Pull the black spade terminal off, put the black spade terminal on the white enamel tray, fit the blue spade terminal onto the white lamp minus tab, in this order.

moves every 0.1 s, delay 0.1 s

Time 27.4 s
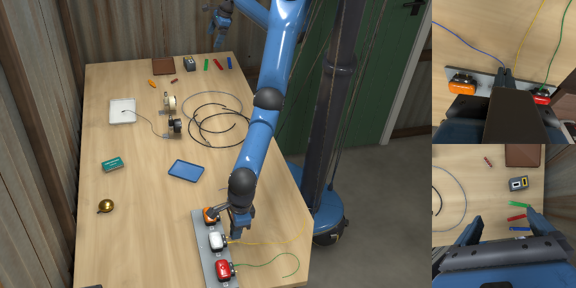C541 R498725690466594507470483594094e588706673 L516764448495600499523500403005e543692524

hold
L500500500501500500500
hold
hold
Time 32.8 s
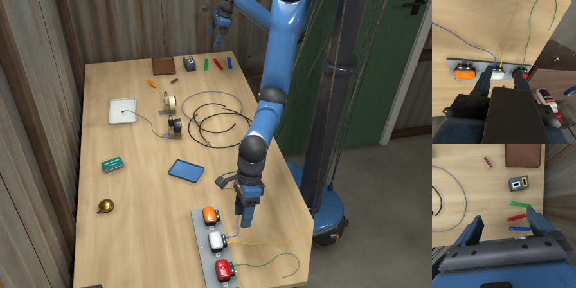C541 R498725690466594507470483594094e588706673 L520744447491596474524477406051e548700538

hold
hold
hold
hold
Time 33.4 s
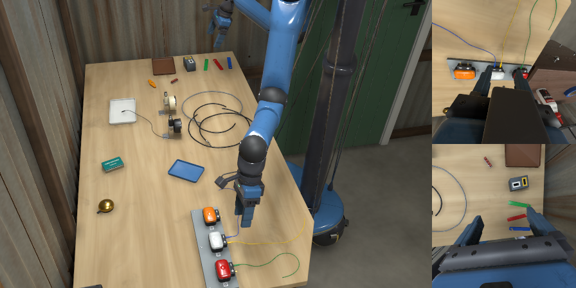C541 R498725690466594507470483594094e588706673 L520744447491596474524477406051e548700538

done
